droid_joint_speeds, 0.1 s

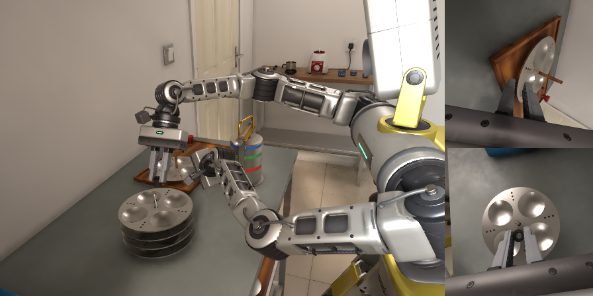R joints 102 19 -96 62 -60 70 -42, 573 -14 175, 8 50 -86, 99 -15 1, 17. L joints 59 -16 -65 59 27 -51 -65, 546 -248 45, 55 -56 -61, 43 -44 79, 14. Torso joints 383. Base. Camera 302 654 581, 15 -89 -43, -99 -15 -2

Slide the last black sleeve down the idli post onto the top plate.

[0.00, -0.13, 0.00, -0.07, -0.01, -0.02, 0.05, 1.00, 0.05, -0.16, 0.00, -0.40, 0.07, 0.22, -0.12, 0.87, 0.000, 0.000, 0.000, 0.00]
